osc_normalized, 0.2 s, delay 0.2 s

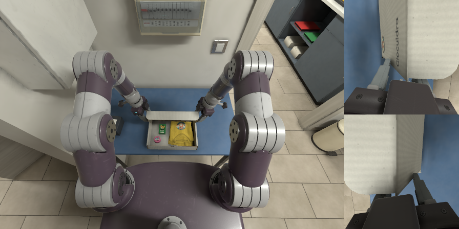R 450 -151 197, 2 24 -97, 98 18 6, 50. L 454 146 199, 0 -24 -97, -98 20 -5, 50. Base. Head 0 58. Camera 12 0 915, 53 0 -85, 0 -100 0

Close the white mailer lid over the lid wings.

[-0.037, 0.005, -0.053, 0.000, 0.000, 0.000, -0.14, -0.046, 0.001, -0.050, 0.001, -0.001, 0.011, -0.12, 0.000, 0.000, 0.000, 0.000, 0.000]
